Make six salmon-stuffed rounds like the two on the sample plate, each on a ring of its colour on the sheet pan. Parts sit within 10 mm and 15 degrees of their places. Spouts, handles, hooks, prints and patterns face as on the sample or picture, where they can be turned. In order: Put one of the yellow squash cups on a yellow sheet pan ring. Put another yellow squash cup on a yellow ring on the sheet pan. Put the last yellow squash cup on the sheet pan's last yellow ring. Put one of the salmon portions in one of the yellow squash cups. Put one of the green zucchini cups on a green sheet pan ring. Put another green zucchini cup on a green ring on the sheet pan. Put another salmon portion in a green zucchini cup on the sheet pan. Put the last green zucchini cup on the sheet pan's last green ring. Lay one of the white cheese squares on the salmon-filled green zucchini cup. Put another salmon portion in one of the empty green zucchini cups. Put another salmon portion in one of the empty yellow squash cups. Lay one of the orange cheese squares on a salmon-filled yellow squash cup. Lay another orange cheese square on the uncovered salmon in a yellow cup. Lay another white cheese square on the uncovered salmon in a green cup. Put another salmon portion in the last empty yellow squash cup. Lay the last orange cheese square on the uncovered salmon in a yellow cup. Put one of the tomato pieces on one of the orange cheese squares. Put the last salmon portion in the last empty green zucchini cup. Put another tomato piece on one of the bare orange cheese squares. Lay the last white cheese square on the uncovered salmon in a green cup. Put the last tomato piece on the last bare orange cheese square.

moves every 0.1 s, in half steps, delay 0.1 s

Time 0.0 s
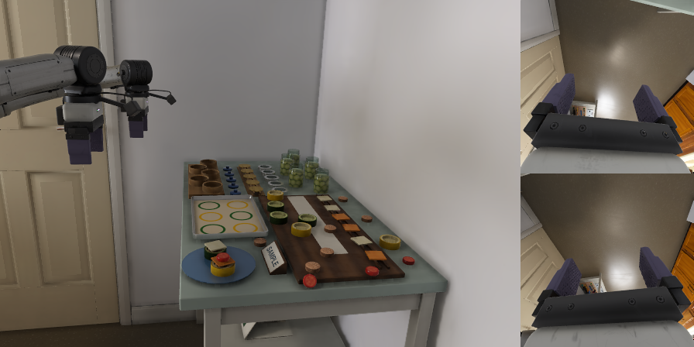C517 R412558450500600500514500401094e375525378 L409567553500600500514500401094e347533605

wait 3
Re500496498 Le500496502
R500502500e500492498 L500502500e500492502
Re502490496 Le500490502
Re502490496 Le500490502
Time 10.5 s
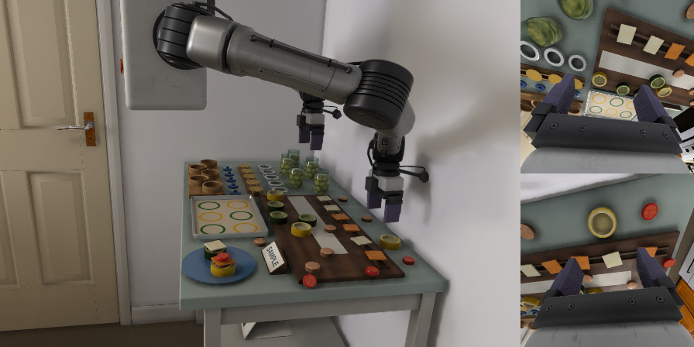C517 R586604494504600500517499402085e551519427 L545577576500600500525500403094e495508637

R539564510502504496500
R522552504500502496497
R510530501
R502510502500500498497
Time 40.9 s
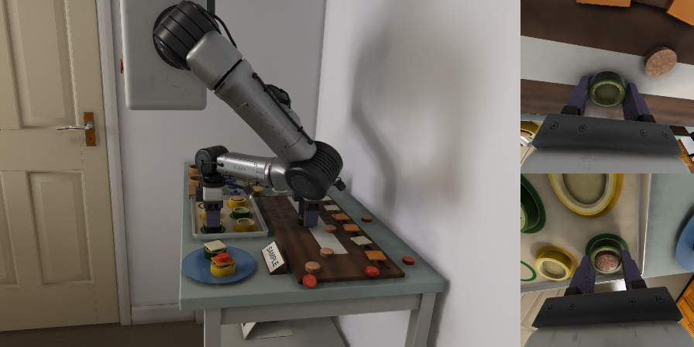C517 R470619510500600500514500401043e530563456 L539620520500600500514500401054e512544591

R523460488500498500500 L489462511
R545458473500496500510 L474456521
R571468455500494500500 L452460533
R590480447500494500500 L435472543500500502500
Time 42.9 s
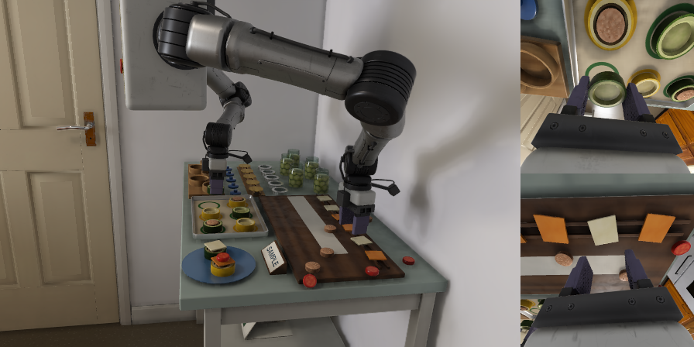C517 R566610488500600500533500406053e551515423 L466612555495600499514499401054e479545634

R529516509 L482522502
hold
hold
hold
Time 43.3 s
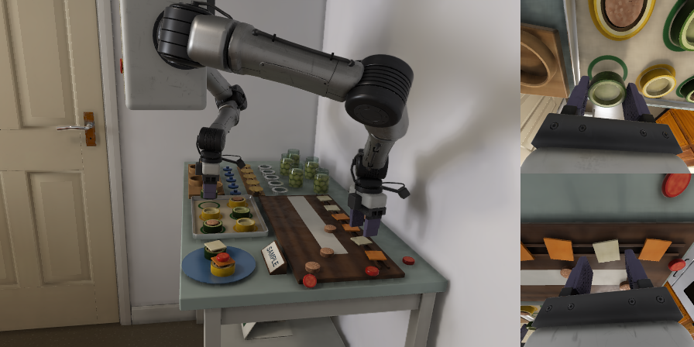C517 R572613490500600500534500406053e552517428 L463615556495600499515500401054e475548634

hold
R500516500500500498497 L500514500
R500530500500500498496 L500528500
R498536500 L498534500
R498528500 L498528500
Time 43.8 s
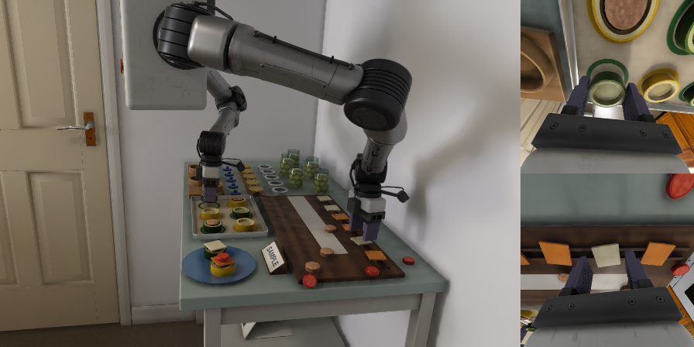C517 R572617490500600500534500406053e552519429 L462619556495600499515500401054e474549634

R500520500 L500520500
R500512500500500500497 L500512500
R500506500 L500506500
hold
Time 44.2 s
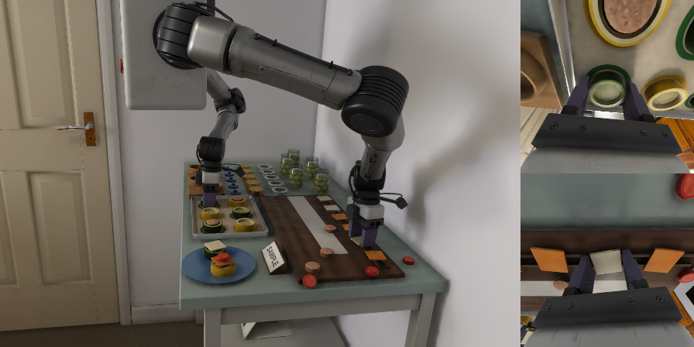C517 R572620490501600500534500406046e551522430 L462623556495600499515500401054e474550633

hold
R500500500500500500497 L500500500500500500511
R500500500500500500496
hold
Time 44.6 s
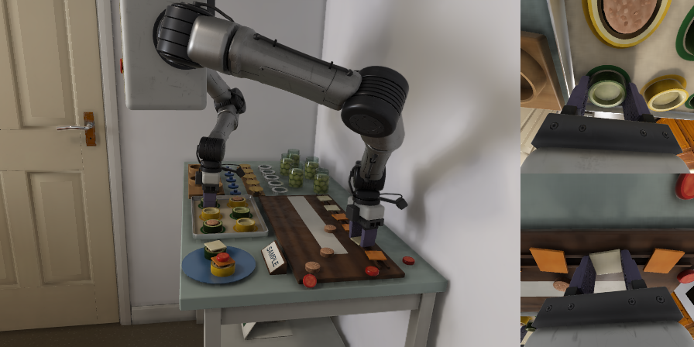C517 R571621490501600500534500406042e551522430 L462623556495600499515500401054e474550633

R500500500500500500497
hold
R500500500500500500496
R500496500500500500509 L500496500
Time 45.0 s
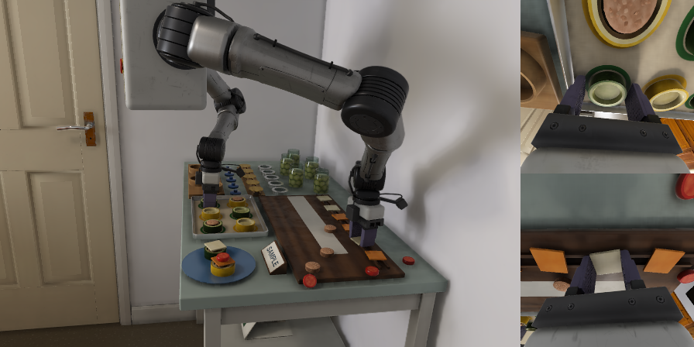C517 R571621490501600500534500406041e551522430 L462623556495600499515500401065e474551633

R500484500 L500484500
R498468500 L504468500
R481456494 L518452498
R455452485 L537444494500500498497e534470502
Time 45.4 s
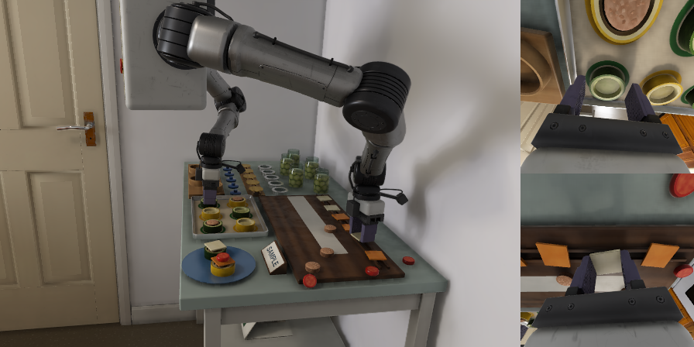C517 R571616490501600500534500406041e551520429 L463619556495600499515500401065e474549634

R426462478 L566452487
R404478478500502502500 L592466482
R387490482500504502500 L609482475
R382496490e488512479 L614492468500500498500
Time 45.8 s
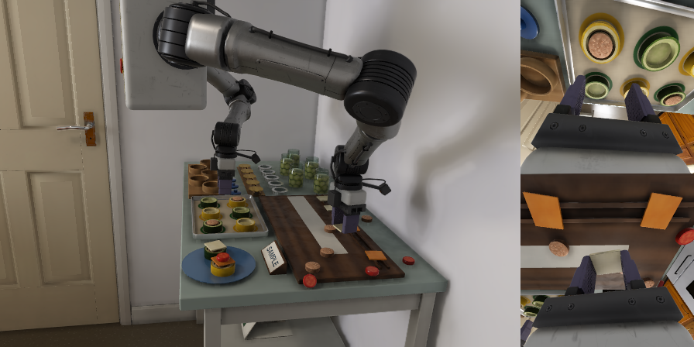C517 R555609486500600500533500406041e550515421 L478610553495600499515500401065e483543633

R382500498500502500500e493518493 L611500459
R381502506 L609500455500500498500
R380500514500502502500 L608500451500500496500
R383500520500502502500 L606500449500500496497
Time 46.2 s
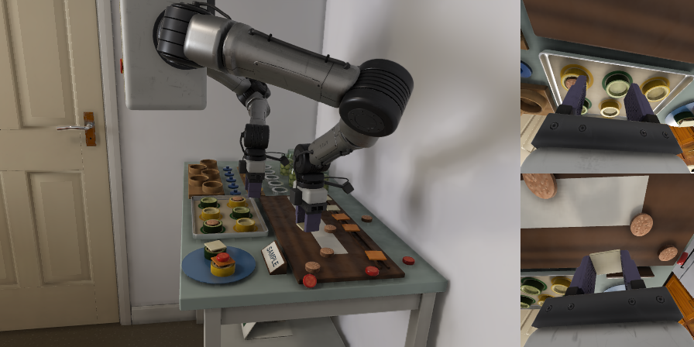C517 R531609486501600500531500405041e548519418 L501609545496600499514500401062e496539624

R384500528500502500500 L604500445
R386502534500502500500 L603500440500500498497
R387500540 L599500436
R391500543500502500500 L597500434500500498497
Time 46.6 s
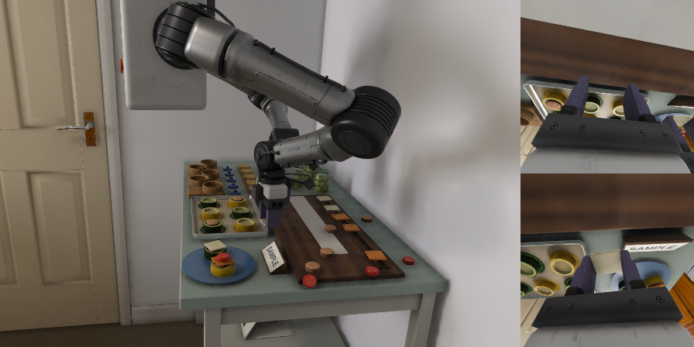C517 R507609492500600500530500405041e547531426 L522610533498600500515500401056e506538611

R392500549500502500500 L597500434
R394502553 L596500432500500498497
R398502556502502502500 L590504431500500496500
R406504552502504500500 L582508432500500496497
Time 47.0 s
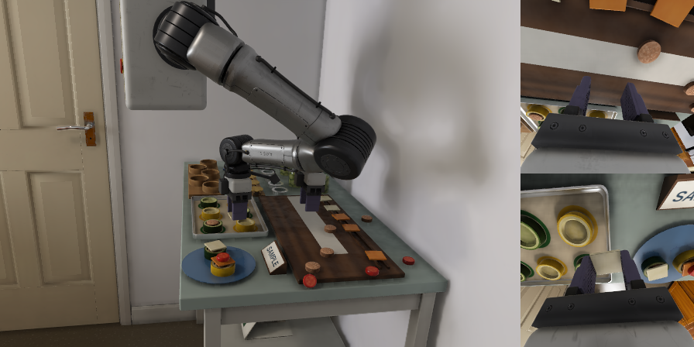C517 R485609502500600500529499404041e543546443 L542610519498600500515500401050e515537594

R423506544 L564516444
R444508536 L546520461500500498497
R470506521 L524516480
hold
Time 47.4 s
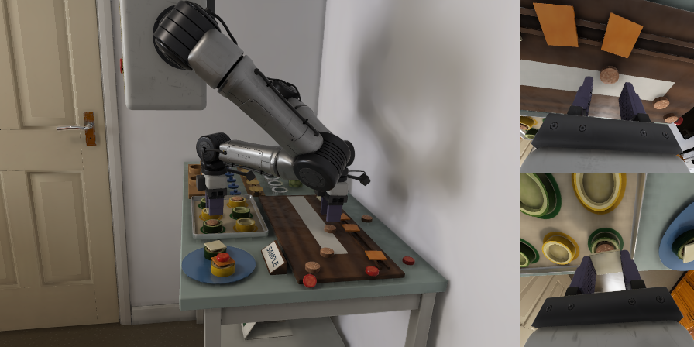C517 R470611510500600500527500404041e535558458 L554613509500600500515500401044e518538577

hold
hold
hold
R500516498 L500514502498500500497
R498530498 L500528502498500500496
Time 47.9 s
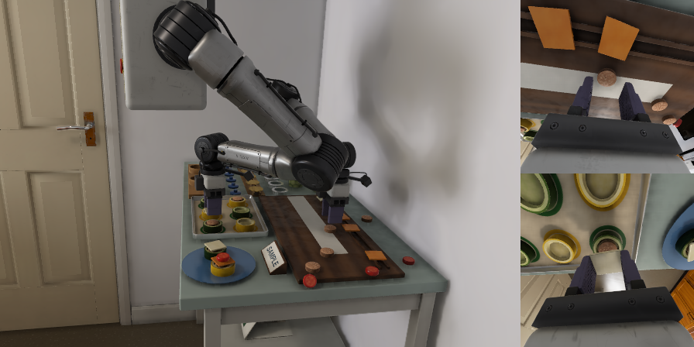C517 R470611510500600500527500404041e534559460 L554613508500600500515500401044e518538576

R498534498 L500534502500500500500
R500526498 L498528500
R502518498 L500520500500500500497
R500512500 L500514500
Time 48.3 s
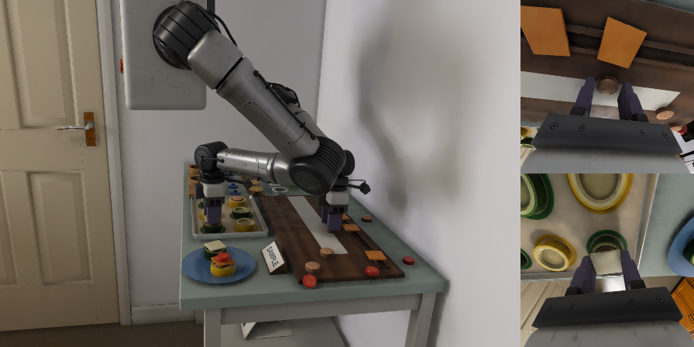C517 R470617510500600500527500404041e532560458 L554619509500600500515500401037e517541575

R500506502
hold
R500500500
R500500500498500500510 L500500500500500500497
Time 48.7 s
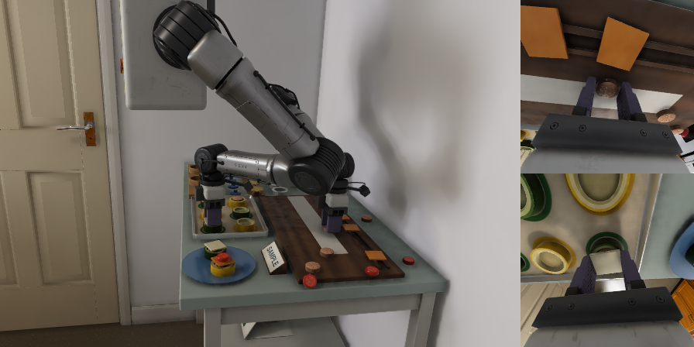C517 R470618510500600500527500404041e532561458 L554620509500600500515500401037e516542574

L500500500500500500496
hold
hold
hold
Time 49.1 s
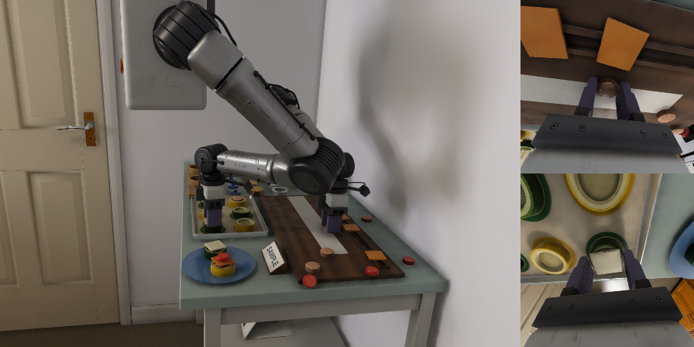C517 R470618510500600499527499404051e532561459 L554620509500600500515499401033e516542574

L500500500500500500497
L500500500500500500496
L500500500500500500509
R500498500 L500498500500500500497
R500486500 L500488500500500500496
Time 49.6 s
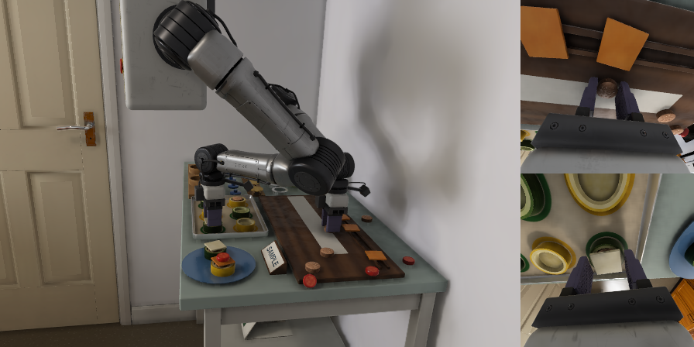C517 R470618510500600499527499404051e532561459 L554620509500600499515499401031e516542574

R502474498 L498476500500500500509
R518464486500496500500 L489462505
R535464470500490500497 L477456512
R555470452500486500500 L456462521
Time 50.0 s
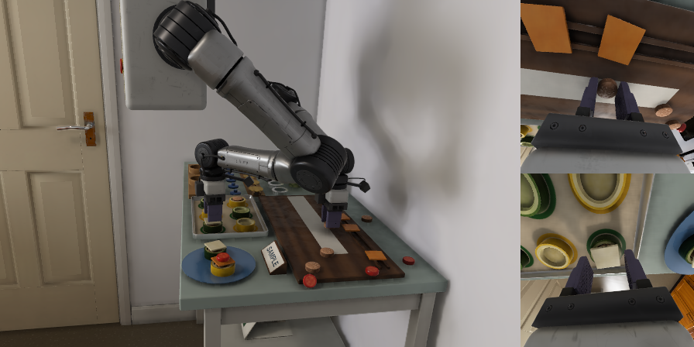C517 R471614509500600500528499404051e534559458 L553616509500600499514499401030e517540576

R569482439500484500500 L435472527
R576492432500482500496 L420484534
R580496430500482500500 L418492536
R580498430500482500497e519428397 L418498536
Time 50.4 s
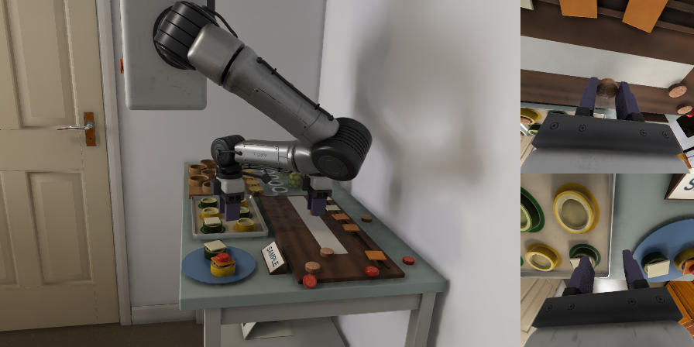C517 R484609498500600500539500408047e543546444 L541610514501600499514499401031e516537588

R580500430500482500500e500440385 L416500535
R580502428498482500500e481452377 L416500535
R580500430498482500500e469456378 L416502535
R580500430500482500500e465452390 L418502536
